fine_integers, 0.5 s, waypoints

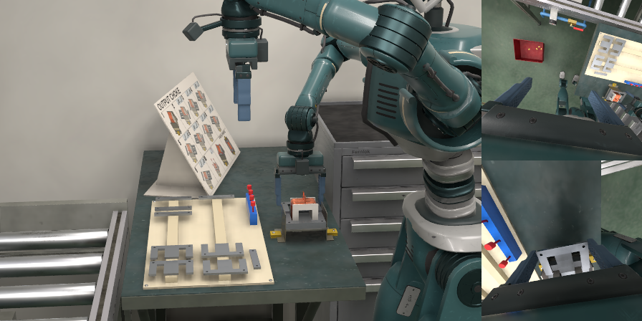R 253 -292 57, 1 7 -100, -100 -1 -1, 96. L 430 234 442, 0 0 -100, 0 -100 0, 110. Base. Camera 515 1585 788, -6 -95 -31, -100 6 -1
25333,-29209,5669,-21953,21677,671,9561,43011,23435,44199,31414,21,-2,11000,0,0,0

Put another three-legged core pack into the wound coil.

25337,-26513,5575,-21974,21732,682,10562,43015,23440,44183,31409,21,-6,11000,-24,-10,0
